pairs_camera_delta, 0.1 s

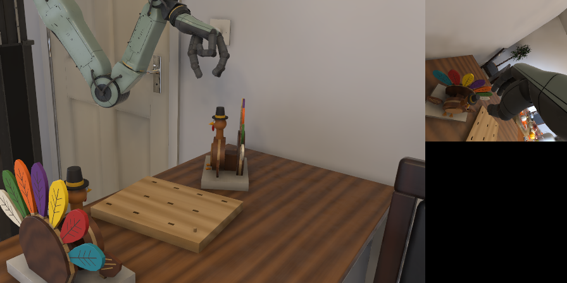R -14 -197 1138, 4 100 -6, 93 -5 -36, 34, tips 19 30 148, 31 83 150, 8 83 150, -14 48 79. Camera 477, 4 -95 -32

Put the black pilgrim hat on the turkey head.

done
